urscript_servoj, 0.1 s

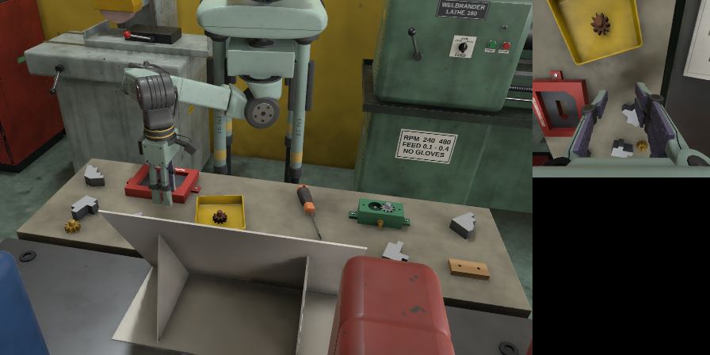R joints 77 106 -72 97 -71 105 -55, 662 -212 1001, 0 1 -100, 98 -18 0, 44. Torso joints 616. Base. Camera 1521 4 1594, -84 2 -54, 0 100 3
servoj([1.3492, 1.8521, -1.2642, 1.6915, -1.2346, 1.8260, -0.9575])
rq_move(162)
set_torso([0.616])
set_base([0.000, 0.000, 0.0000])

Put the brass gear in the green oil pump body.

servoj([1.3777, 1.8818, -1.3375, 1.5465, -1.2560, 1.8011, -1.1456])
set_torso([0.617])
set_base([0.000, 0.000, -0.0001])
